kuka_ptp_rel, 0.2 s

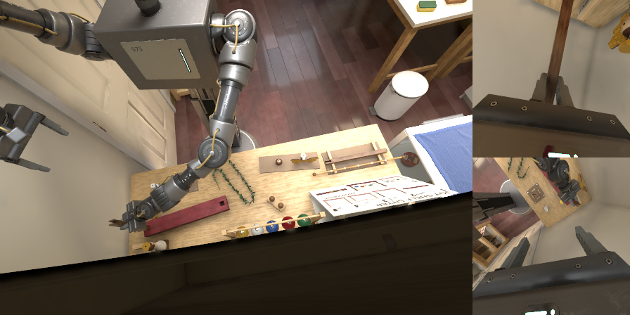R joints 149 13 -129 90 -72 57 -108, 500 -181 655, 0 0 -100, 99 -12 0, 92. L joints 64 -7 -86 48 -21 1 61, 646 -215 238, 33 -80 -50, 93 38 0, 19. Torso joints 921. Base. Camera 682 372 1104, -36 -16 -92, -9 99 -14

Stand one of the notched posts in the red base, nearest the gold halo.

R: PTP_REL {A1 -0.03, A2 -0.02, A3 -0.04, A4 -0.05, A5 0.01, A6 0.01, A7 -0.05}
L: PTP_REL {A1 -0.28, A2 -0.38, A3 -0.12, A4 -1.11, A5 0.25, A6 0.65, A7 -0.40}
L: GRIP(0.5)
